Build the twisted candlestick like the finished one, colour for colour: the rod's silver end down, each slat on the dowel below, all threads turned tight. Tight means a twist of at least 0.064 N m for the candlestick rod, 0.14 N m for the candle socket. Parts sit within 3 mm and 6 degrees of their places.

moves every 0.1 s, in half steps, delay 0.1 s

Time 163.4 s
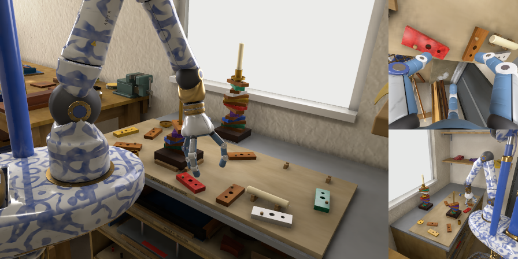C521 R517601444520595477562470427090t500446647i545526646m455526646e465474435

Ri494497503m506497503
Ri494497503m506496503
Ri492495502m507496502
Ri491495501m509495501
Ri489494500m511494500
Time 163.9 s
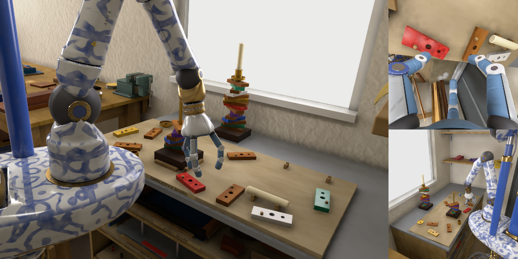C521 R517601444520595477562470427073t500444647i533519651m467519651e465474435

Ri489494499m511494499
Ri489493498m511493498
Ri489493498m511493498
Ri489494498m511494498
Ri489494497m511494497
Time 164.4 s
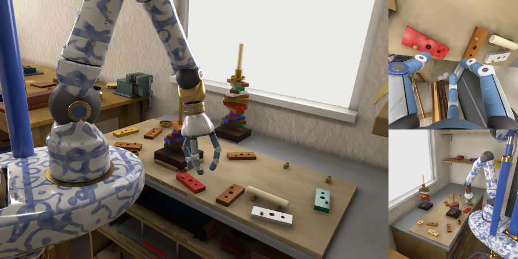C521 R517601444520595477562470427048t500444647i518510649m483510649e465474435

R500502500
R501510498
R501520498498500499500
R501532498
R501540498
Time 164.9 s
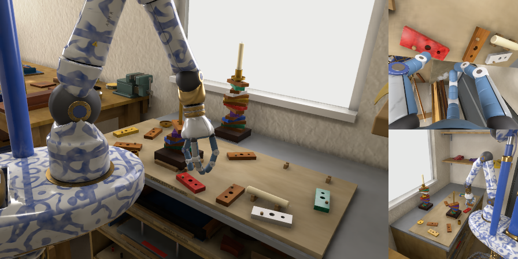C521 R517604443520595477562469427035t500444647i509505647m491505647e467475436

R501538498
R500528500
R502514501
R508504503
R514500504
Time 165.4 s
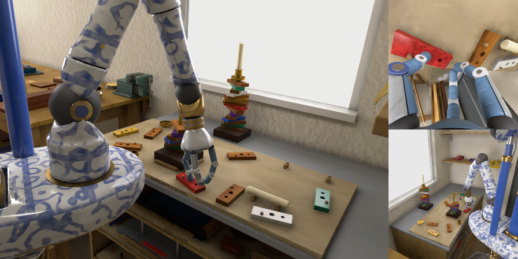C521 R517612443520595476562469428035t500444647i509505647m492505647e473479442

R516500505
hold
hold
hold
R500488500t500499500
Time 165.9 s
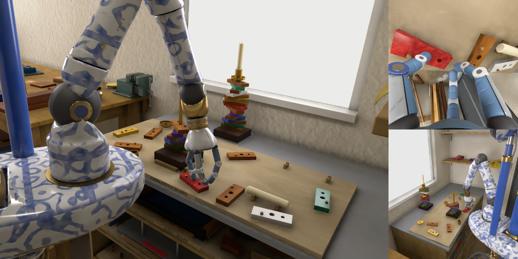C521 R519612444520595476562469428035t500444647i509505647m492505647e474479442

R498478499500504500500t500498501
R492468497500518500500t500499500
R484466495500536500500t500501500
R477470495500560500500
R474478493500578500500
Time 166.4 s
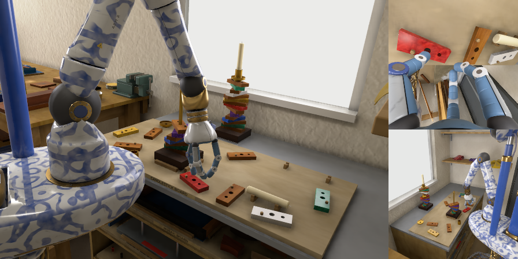C521 R517605443516595473547469417035t500443647i509505647m492505647e469476438

R474482493500578500500
R477486492500564500500
R483490494500544500500
R488492497499528502500
R494496498499514502500
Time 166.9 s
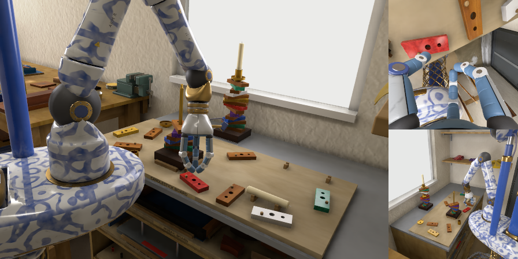C521 R511601441500595469497469405035t500444647i509505647m492505646e468476438

hold
hold
hold
R501508498
R501520498
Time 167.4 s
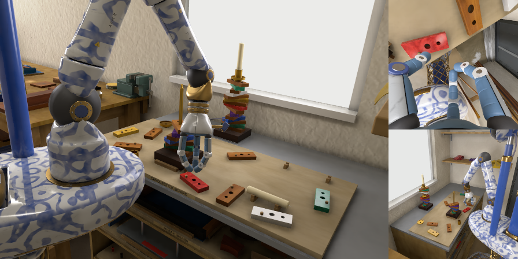C521 R510601441497595469491469405035t500444647i509505647m492505646e468476438

R500536500
R500544500502498501500e535516513
R500542500e533516512
R501530498e522512510
R502516501501500498500
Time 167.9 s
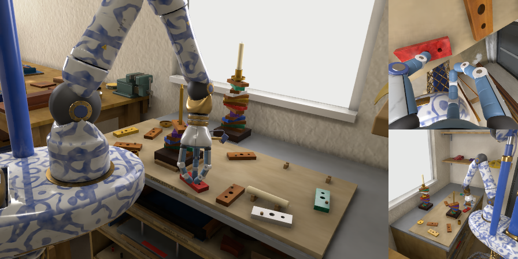C521 R510611441497595469492469405035t500444647i509505647m492505646e476480442

R505504503
R512500503t500499500
R516500505t500498500
R512500503
Rt500497500
